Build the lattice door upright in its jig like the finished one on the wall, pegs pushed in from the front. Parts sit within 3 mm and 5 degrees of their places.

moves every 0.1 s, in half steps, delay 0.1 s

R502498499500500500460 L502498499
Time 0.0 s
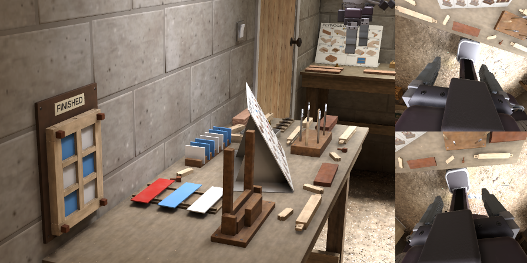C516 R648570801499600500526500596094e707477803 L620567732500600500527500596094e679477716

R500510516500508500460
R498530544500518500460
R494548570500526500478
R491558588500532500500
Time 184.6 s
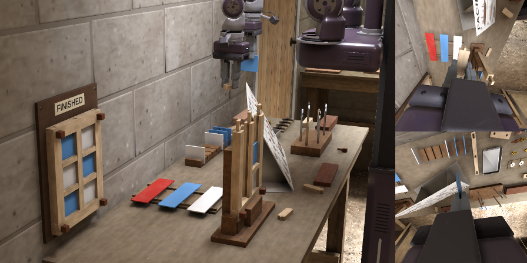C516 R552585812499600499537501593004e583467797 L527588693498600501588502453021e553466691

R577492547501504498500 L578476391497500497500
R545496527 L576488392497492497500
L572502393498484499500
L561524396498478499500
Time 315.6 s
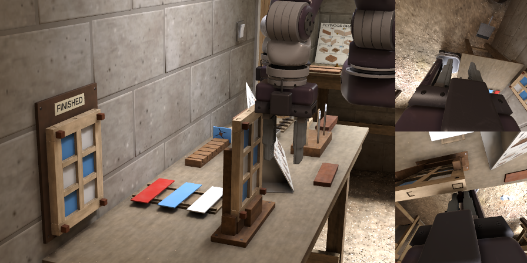C516 R552599663501600499536500593015e579480674 L538580504500600501407500537039e569485553

hold
hold
R489500505
R485500506
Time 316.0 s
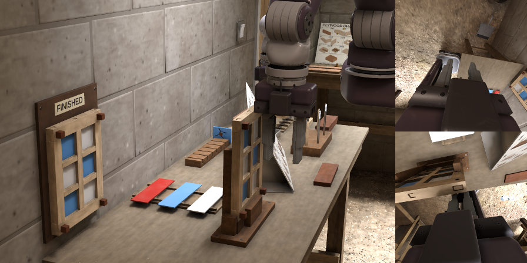C516 R551599663501600499536500593015e579480674 L538580504500600500407500537039e569485553

hold
hold
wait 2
R495500504
R498500501501500504513
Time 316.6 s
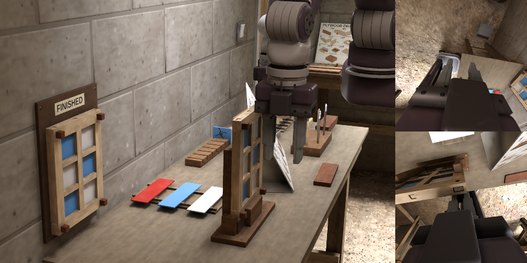C516 R551599664501600499536500593015e579480674 L538580504500600500407500537039e569485553

R500500500
hold
hold
R508498500
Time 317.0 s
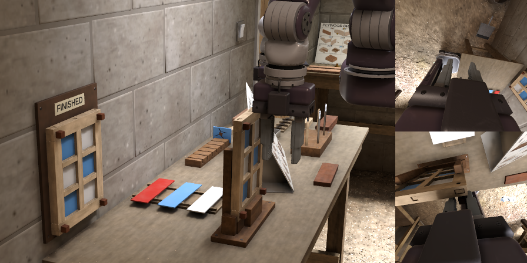C516 R550600663499600500536501593028e579480673 L537580505500600500407500537039e568485553

R533494491500502500500
R552492484
R540492487
hold
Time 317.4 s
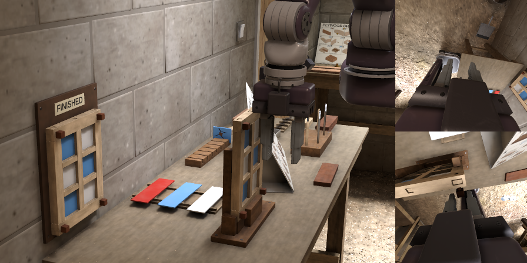C516 R556599661499600500537500593028e582478672 L537580505500600500407500537039e568485553

hold
R501500504500500500472
hold
hold
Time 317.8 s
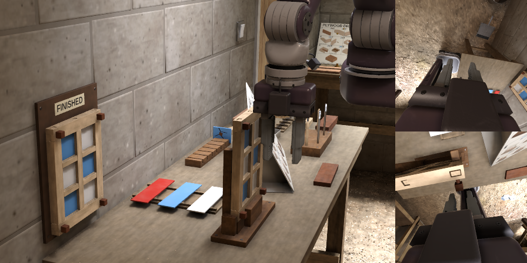C516 R558598661499600500537500593023e583477671 L537580504500600500407500537039e569485553

hold
R501500502
R493500504
R486498508
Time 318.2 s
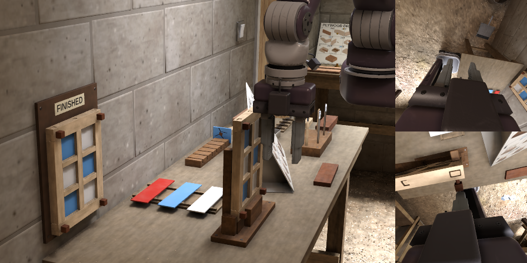C516 R558599661499600500537500593000e582477671 L537580504500600500407500537039e569485553

R482498509
R484498509
R479498508498500501500
R472498510
